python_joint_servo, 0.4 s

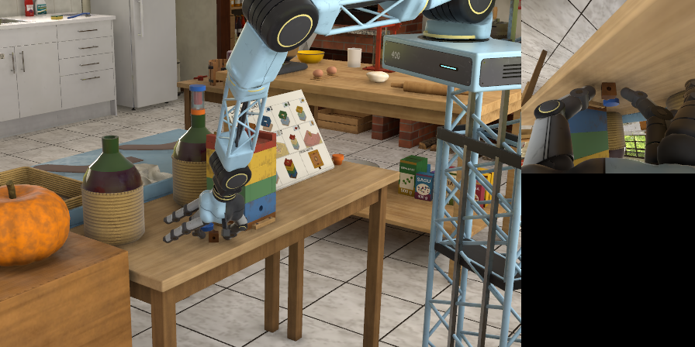R joints -15 89 -34 105 7 -1 19, 534 -316 27, -6 -59 -81, 97 -23 9, 44, tips 0 -34 176, 30 124 157, 0 33 178, -30 122 159. Torso joints 777. Base. Camera 1169 1483 752, -38 -88 -28, -92 39 1
arm.servo_j([-0.270, 1.551, -0.595, 1.826, 0.124, -0.022, 0.332])
arm.gripper.move(0.044)
arm.move_thumb(0.000, -0.034, 0.176)
arm.move_index(0.030, 0.124, 0.157)
arm.move_middle(0.000, 0.033, 0.178)
arm.move_ring(-0.030, 0.122, 0.159)
torso.move(0.777)
base.move(0.000, 0.000, 0.000)

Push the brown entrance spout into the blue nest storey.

arm.servo_j([-0.271, 1.553, -0.596, 1.826, 0.124, -0.022, 0.333])
arm.gripper.move(0.041)
arm.move_thumb(0.000, -0.032, 0.176)
arm.move_middle(0.000, 0.031, 0.178)
arm.move_ring(-0.030, 0.125, 0.157)
